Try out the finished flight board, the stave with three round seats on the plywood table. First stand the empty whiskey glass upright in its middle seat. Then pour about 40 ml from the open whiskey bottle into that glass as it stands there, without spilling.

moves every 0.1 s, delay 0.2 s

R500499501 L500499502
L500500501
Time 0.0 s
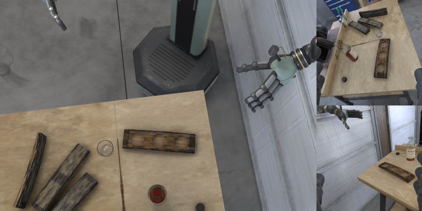C570 R427757429579507439439512422126t500425645i523574647m500574647r477574647e394772542 L565745353418550471492540591126t500576645i523426647m500426647r477426647e610658432

L498502500
L495505498
L490510496501500501500e505508491
L486514494502501502500e508512488
L482517492502501502500e509515484
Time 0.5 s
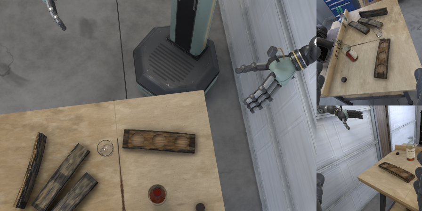C570 R427757429579507439439512422126t500425645i523574647m500574647r477574647e394772542 L563747352418550471492540591126t500576645i523426647m500426647r477426647e611659430

R501499502 L478521491502501502500e508517482
L474524491502501502500e509521480
R500500502 L470526492503500502500e510525478
L466527493503500502500e510527477
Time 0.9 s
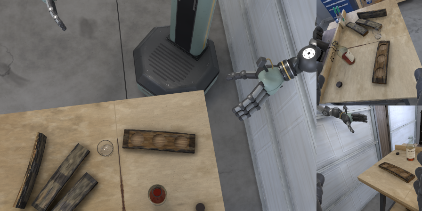C570 R427757429579507439439512422126t500425645i523574647m500574647r477574647e394772543 L554756348416548474492536593126t500576645i523426647m500426647r477426647e615667423

L463528494503500502500e510532476
L460528494502500502500e510537476
L460526495502500502500e509539477
L502499501500500500500
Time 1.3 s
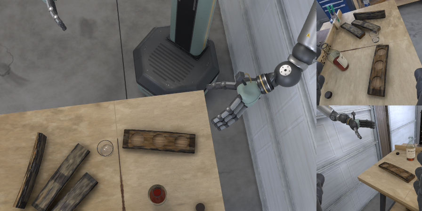C570 R427757429579507439439512422126t500425645i523574647m500574647r477574647e394772543 L539768344415547477491532594126t500576645i523426647m500426647r477426647e619679413

hold
hold
hold
hold
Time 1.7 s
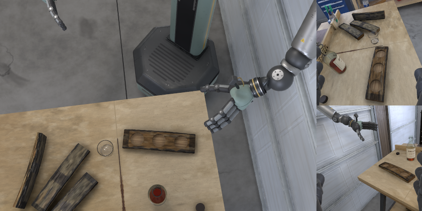C570 R427757429579507439439512422126t500425645i523574647m500574647r477574647e394772543 L538769344414546477492531595126t500576645i523426647m500426647r477426647e619679413

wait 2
L498499500499501498500
L495500499499501497500
L492500497500502496500
L489501495500503495500
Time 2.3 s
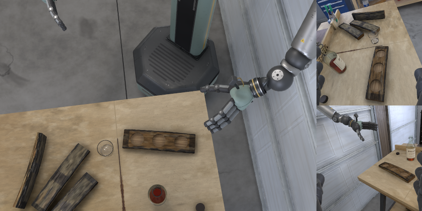C570 R427757429579507439439512422126t500425645i523574647m500574647r477574647e394772543 L537769344415548477493532594126t500576645i523426647m500426647r477426647e618679413

L486502494499504493500e487496488
L483502493499504492500e483495486
L480502493499505491500
L477503493499505491500
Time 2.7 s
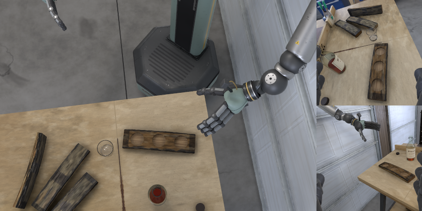C570 R427757429579507439439512422126t500425645i523574647m500574647r477574647e394772543 L533770341418555481500533595126t500576645i523426647m500426647r477426647e614677408

L473503493499505491500
L470503495499506491500e479500481
L468503496499506491500e479502481
L467503498499506492500e478503481
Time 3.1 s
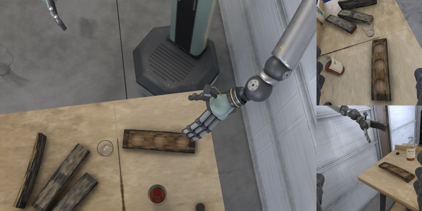C570 R427757429579507439439512422126t500425645i523574647m500574647r477574647e394772543 L522772337425565487512533594126t500576645i523426647m500426647r477426647e605676401

L466503500499505493500e476504482
L465503502500505493500e476506482
L466503504500505494500e478507483
L467502506500505495500e479508484
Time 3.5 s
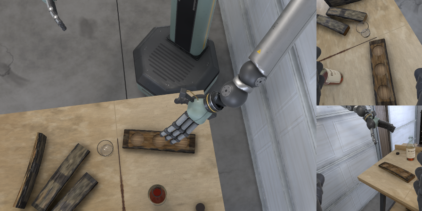C570 R427757429579507439439512422126t500425645i523574647m500574647r477574647e394772543 L508774336433573493524531592126t500576645i523426647m500426647r477426647e596678394

L469502507501504496500e480509485
L472502508501503497500e482510486
L476501508501503498500e484509488
L479501507501502498500e485508490
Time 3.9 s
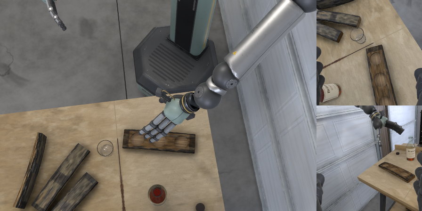C570 R426757429579507439439512422126t500425645i523574647m500574647r477574647e394772543 L492776338438579499533528590126t500576645i523426647m500426647r477426647e588682388

L483500506501501498500e488507492
L488500506500501499500e491506494
L492500505500501500500e493504496
Le495503497
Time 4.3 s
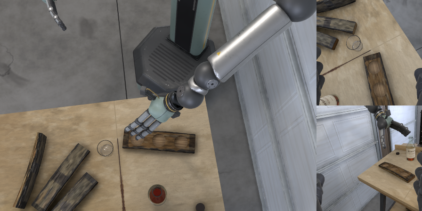C570 R426757429579507439439512422126t500425645i523574647m500574647r477574647e394772543 L484777341441580501536526590126t500576645i523426647m500426647r477426647e583684384

L499498501
hold
L501499501
hold
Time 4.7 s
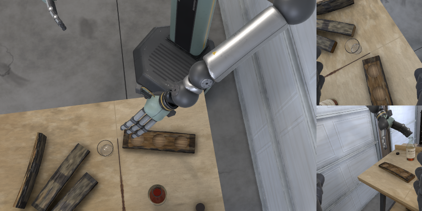C570 R427757429579507439439512422126t500425645i523574647m500574647r477574647e394772543 L483777341440580502536525590126t500576645i523426647m500426647r477426647e583685384

hold
hold
L501498502
L502498502
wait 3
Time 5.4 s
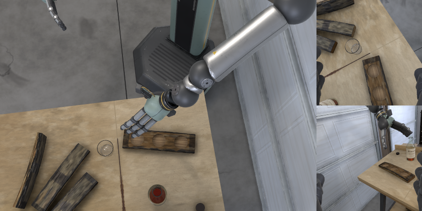C570 R426757429579507439439512422126t500425645i523574647m500574647r477574647e394772543 L483776341440580501536525590126t500576645i523426647m500426647r477426647e583685384

hold
R501500501
R501502501
R501504501e499504498 Le498503500
R501505502e499506498
R500506502e499508498 Le499506501
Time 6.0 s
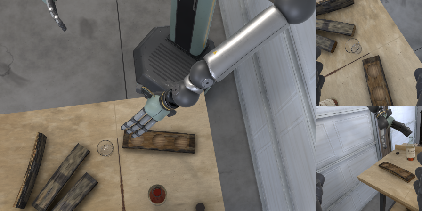C570 R427758429579507439439512422126t500425645i523574647m500574647r477574647e394773543 L483776341440580501536525590126t500576645i523426647m500426647r477426647e583685384

R500507501e499508498 L500498502e499506501
R501509501e499510498 Le499507502
R501510501e500511498 L501498501e499507502
R501512501e500513498 Le499508502
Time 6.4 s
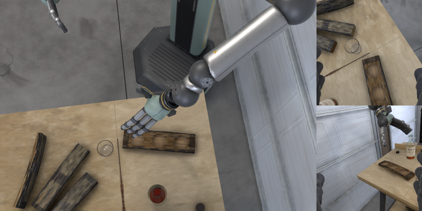C570 R427762429579507439439512422126t500425645i523574647m500574647r477574647e394777543 L483776342440580501536525590126t500576645i523426647m500426647r477426647e584688385

R501514501e500514498 L501498501e499509503
R501515501e499516498 Le499510503
R500515501e499516498 Le499511503
R500516502e499517498 Le499511503
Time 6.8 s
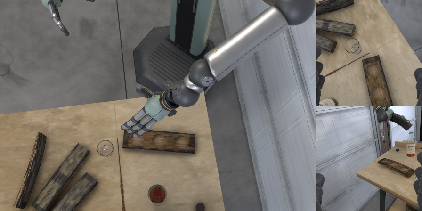C570 R427768429579507439439512422126t500425645i523574647m500574647r477574647e394783543 L484776341440580501536525590126t500576645i523426647m500426647r477426647e585691387

R501518502e500519498 Le498512504
R501519501e499520498 Le498513504
R501519501e499520498 Le498513504
R500520501e499520498 Le498513504
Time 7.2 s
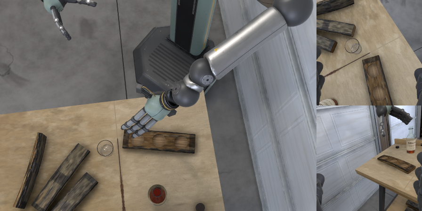C570 R427776429579507439439512422126t500425645i523574647m500574647r477574647e394791543 L483776341440580502536525590126t500576645i523426647m500426647r477426647e586696389

R501521501e500521498 Le498513504
R501521501e500520498 Le498513504
R501522501e500520499 L501499502e497513504
R500523501e500520499 Le497513504
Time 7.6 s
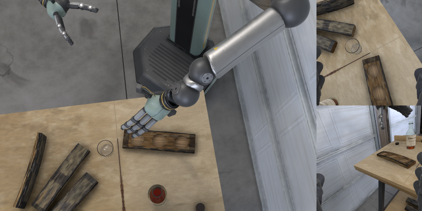C570 R427786429579507439439512422126t500425645i523574647m500574647r477574647e395800543 L483776341440580502536525590126t500576645i523426647m500426647r477426647e586702392

R500521501e500520499 Le497513504
R501520501e500520499 Le496514504
R501520501e499520499 Le496514504
R501520501e500521498 Le496514504
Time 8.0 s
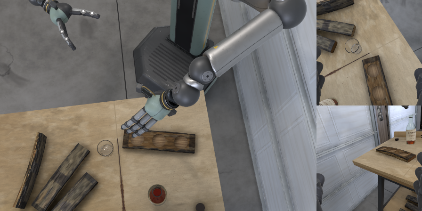C570 R427795429579507439439512422126t500425645i523574647m500574647r477574647e395809543 L483776341440580502536525590126t500576645i523426647m500426647r477426647e586708394

R501518501e500520498 Le495514504
R501519501e499521498 Le495514504
R500520501e499521498 Le495515504
R500521501e500521498 Le494515504
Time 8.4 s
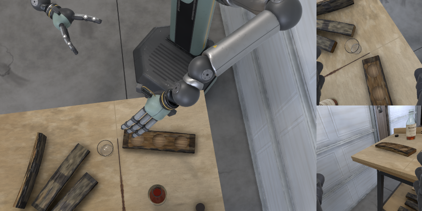C570 R427804429579507439439512422126t500425645i523574647m500574647r477574647e395818543 L483776341440580501536525590126t500576645i523426647m500426647r477426647e586714396

R501521501e500521499 Le494514504
R501520501e500521499 L501499502e494514504
R501519501e500521498 L501500502e493514504
R501519501e499521498 Le493514504
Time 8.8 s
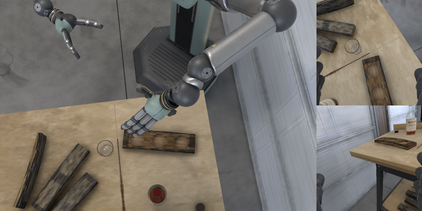C570 R427815429579507439439512422126t500425645i523574647m500574647r477574647e395827543 L483776342440580502536525590126t500576645i523426647m500426647r477426647e584720399

R501517501e499520498 Le492514504
R500516501e499520498 Le492515503
R500516501e499519498 Le492514503
R501514501e499516498 Le493511503
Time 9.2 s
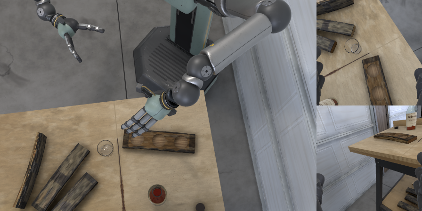C570 R427822429579507439439512422126t500425645i523574647m500574647r477574647e394836543 L483776341440580501536525590126t500576645i523426647m500426647r477426647e583726401

R501513501e500513499 Le493509502
R501512501e500512499 L501500501e494509501
R501511501e500511499 Le494508501
R501509501e500509498 Le494507501
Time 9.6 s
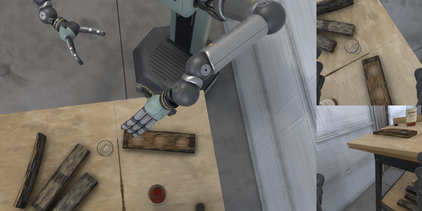C570 R427828429579507439439512422126t500425645i523574647m500574647r477574647e394842543 L483776341440580501536525590126t500576645i523426647m500426647r477426647e581730403

R500508501e500508498 Le494505501
R500506501e500506498 L501500502
R501504501e500505499
R501503501
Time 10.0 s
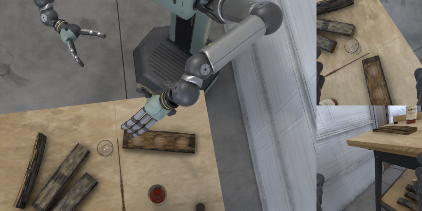C570 R426831429579507439439512422126t500425645i523574647m500574647r477574647e394846543 L483776342440580501536526590126t500576645i523426647m500426647r477426647e580732404

hold
hold
hold
hold
L500500500499501500500
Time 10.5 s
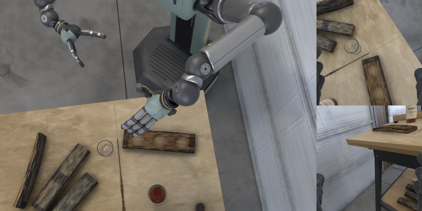C570 R426832429579507439439512422126t500425645i523574647m500574647r477574647e394847543 L483776342440580501536525590126t500576645i523426647m500426647r477426647e580733404

L500501500498502500500
L500501501498503500500
L500501501497505500500e496503497
L499501500495506500500
L498501500494507500500
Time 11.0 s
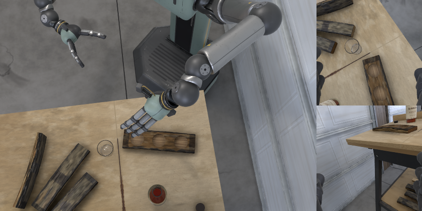C570 R426832429579507439439512422126t500425645i523574647m500574647r477574647e394847543 L483777341440580502539528588126t500576645i523426647m500426647r477426647e579733404

L498501500493508500500e497502496
L498503500492510500500
L497503499491511501500
R501500500 L497504499490512501500e497503496
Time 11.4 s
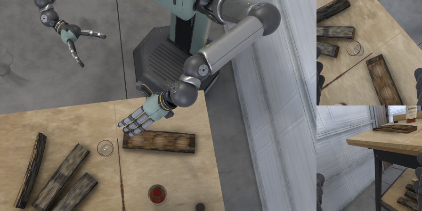C570 R426832429579507439439512422126t500425645i523574647m500574647r477574647e394847543 L482778341440580501549535580126t500576645i523426647m500426647r477426647e579734403

L497504499489513500500e497504495
L496504499488514500500e496503495
L496503499487515500500e497503495
L496504499486517500500e497503495
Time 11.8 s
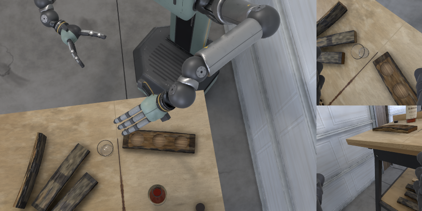C570 R427832429579507439439512422126t500425645i523574647m500574647r477574647e394847543 L480780340440580500564548560126t500576645i523426647m500426647r477426647e578735402

L496505499485518500500e496503495
L495506498484518500500e496504495
L495505498484519500500e496504495
L495505498483520500500e496504495
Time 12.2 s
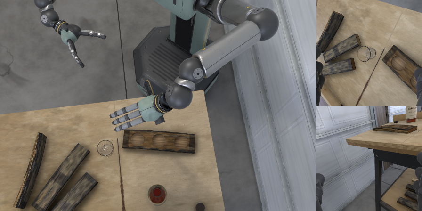C570 R427832429579507439439512422126t500425645i523574647m500574647r477574647e394847543 L478782339440580498575557534126t500576645i523426647m500426647r477426647e577736400

L495506498482521500500e496504495
L494506499481522499500e496504495
L494506498480523499500e495504495
L494506498480523499500e496504495
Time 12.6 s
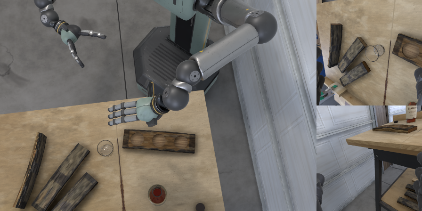C570 R427832429579507439439512422126t500425645i523574647m500574647r477574647e394847543 L476785338440580496580560494126t500576645i523426647m500426647r477426647e576738398

L495507498480523499500e496505494
L495506498479524499500e496505494
L495507498478525498500e496505494
L494507498478525498500e495505494
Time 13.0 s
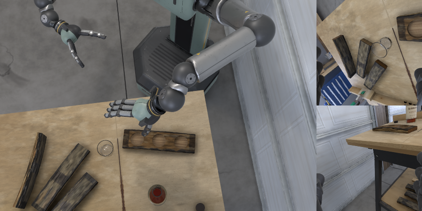C570 R427832429579507439439512422126t500425645i523574647m500574647r477574647e394847543 L473788336439579493571550450126t500576645i523426647m500426647r477426647e576739396

L494507498478525498500e495505494
L494506498477525498500e496506494
L495507498477526497500e496506494
L495506498477526497500e495505494
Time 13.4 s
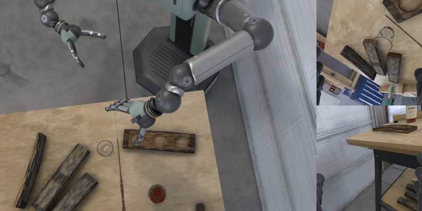C570 R427832429579507439439512422126t500425645i523574647m500574647r477574647e394847543 L470791335439578490546526415126t500576645i523426647m500426647r477426647e575741394

L494507498476526497500e495505494
L494507498476526496500e495506495
L495506498476526496500e495506495
L495507498476526496500e496506494
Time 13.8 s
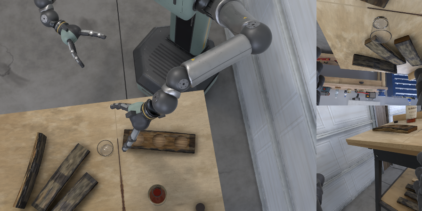C570 R427832429579507439439512422126t500425645i523574647m500574647r477574647e394847543 L467795333438578487504487401126t500576645i523426647m500426647r477426647e573743392

L495506498477525496500e496505494
L496506498477525495500e496506495
L496506499476525495500e496506495
L496506499477525495500e497506495
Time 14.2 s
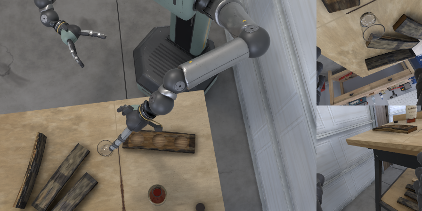C570 R427832429579507439439512422126t500425645i523574647m500574647r477574647e394847543 L465798332438577484470459414126t500576645i523426647m500426647r477426647e572746390

L496506498477525495500e496506495
L496506498478524495500e496506495
L497505498478523494500e496506495
L497505498478522494500e496505495
